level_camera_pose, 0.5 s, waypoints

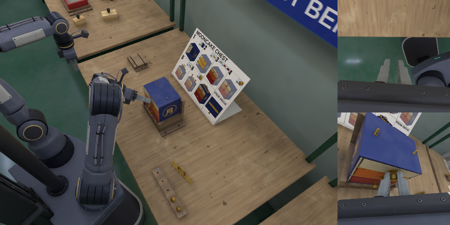R -93 849 658, 86 52 0, 39 -64 -66, 14. L -420 763 786, 0 100 0, 43 0 -90, 16. Base. Camera 1023, 0 82 57, 100 0 0
R477712415586552500539436434014 L395691447500600500543500410016 B500500500

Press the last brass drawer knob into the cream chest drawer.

R478712415586551501538436434029
